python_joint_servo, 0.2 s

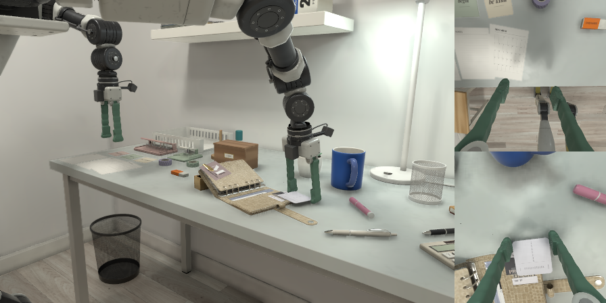R joints 118 26 -127 60 -48 10 -38, 733 -360 19, 19 0 -98, -18 -98 -3, 72. L joints 131 35 -114 118 -71 2 -13, 480 234 137, 0 0 -100, -9 -100 0, 83. Torso joints 444. Camera -91 -869 346, 70 68 -22, 70 -71 0
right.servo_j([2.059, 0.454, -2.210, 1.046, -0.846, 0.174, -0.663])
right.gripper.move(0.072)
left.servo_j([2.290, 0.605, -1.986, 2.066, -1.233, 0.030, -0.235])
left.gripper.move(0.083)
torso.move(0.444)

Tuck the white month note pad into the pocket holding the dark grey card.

right.servo_j([2.058, 0.456, -2.208, 1.046, -0.841, 0.175, -0.665])
right.gripper.move(0.068)
left.servo_j([2.289, 0.604, -1.986, 2.064, -1.233, 0.031, -0.236])
